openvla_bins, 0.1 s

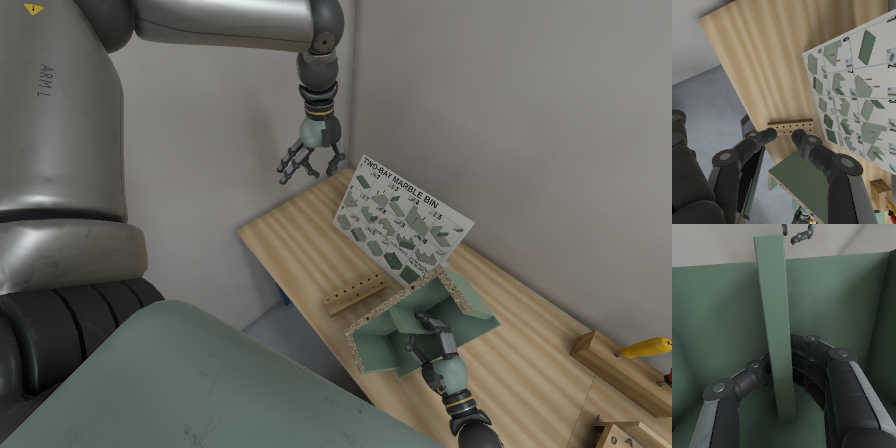R 200 235 589, -28 -74 61, 70 -59 -40, 11, tips 0 -18 144, 23 11 146, 0 11 146, -23 11 146. L -34 -135 625, 0 64 77, 96 -22 19, 16, tips 0 18 145, 23 -102 129, 0 -16 147, -23 -102 129. Base. Camera 774, 0 -64 -77

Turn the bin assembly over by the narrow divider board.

128 132 133 122 113 140 0 128 128 128 128 128 128 128 128 128 128 128 128 128 128 128 128 128 128 33 128 128 128 128 128 128 128 128 128 128 128 128 128 128 128
